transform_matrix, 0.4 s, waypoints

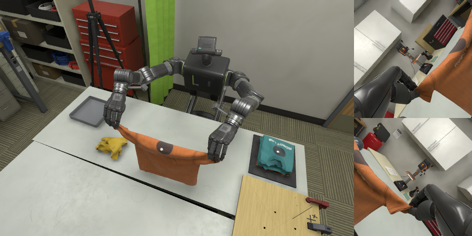R 833 -209 351, 50 0 -87, 81 35 47, 0, tips 15 42 125, 19 54 126, 5 47 126, -13 47 122, -27 49 110. L 832 216 352, 53 0 -85, -78 40 -48, 1, tips 16 -37 126, 20 -53 126, 4 -53 126, -12 -48 122, -27 -49 109. Base. Camera 1289 230 1026, -64 -23 -73, -36 93 2
right matrix: -0.300 0.813 0.499 0.833 0.938 0.346 0.000 -0.209 -0.172 0.468 -0.867 0.351; gripper: 0.000; thumb: 0.015 0.042 0.125; index: 0.019 0.054 0.126; middle: 0.005 0.047 0.126; ring: -0.013 0.047 0.122; little: -0.027 0.049 0.110
left matrix: -0.344 -0.777 0.527 0.832 -0.915 0.403 -0.002 0.216 -0.211 -0.483 -0.850 0.352; gripper: 0.001; thumb: 0.016 -0.037 0.126; index: 0.020 -0.053 0.126; middle: 0.004 -0.053 0.126; ring: -0.012 -0.048 0.122; little: -0.027 -0.049 0.109
base: 0.000 0.000 0.000

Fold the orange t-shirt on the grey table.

right matrix: -0.305 0.830 0.467 0.816 0.939 0.344 0.003 -0.210 -0.158 0.440 -0.884 0.333; thumb: 0.019 0.075 0.108; index: 0.020 0.034 0.117; middle: 0.005 0.038 0.120
left matrix: -0.352 -0.798 0.489 0.815 -0.915 0.403 -0.001 0.216 -0.196 -0.447 -0.873 0.336; gripper: 0.000; thumb: 0.019 -0.073 0.109; index: 0.019 -0.031 0.117; middle: 0.005 -0.042 0.121
